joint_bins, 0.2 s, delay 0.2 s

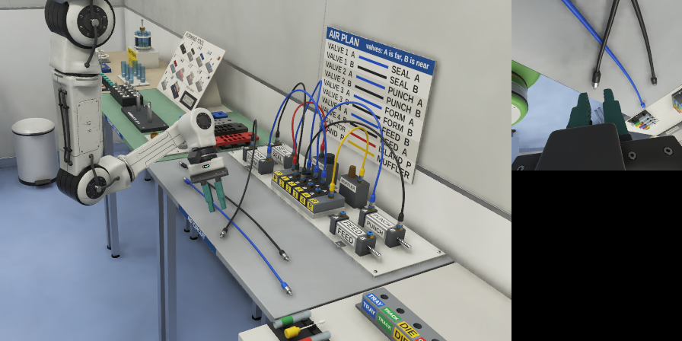R joints 12 -9 -11 112 -35 -111 -48, 593 -162 919, -18 -50 -85, 63 -72 30, 20. Torso joints 606. Base. Camera -377 -982 1615, 73 53 -42, 61 -79 5

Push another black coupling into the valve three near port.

131 134 131 117 130 122 126 54 128 128 128 128
